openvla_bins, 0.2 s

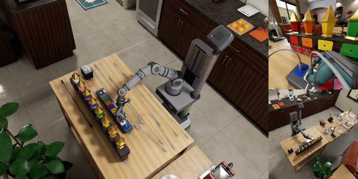R -84 234 1545, 45 85 28, -75 53 -39, 3, tips 16 27 91, 16 47 92, 6 37 53. Base. Camera 1444, 5 -60 -80

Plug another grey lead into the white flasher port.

128 130 130 128 128 128 0 128 128 128 128 128 128 128 128 128 128 128 128
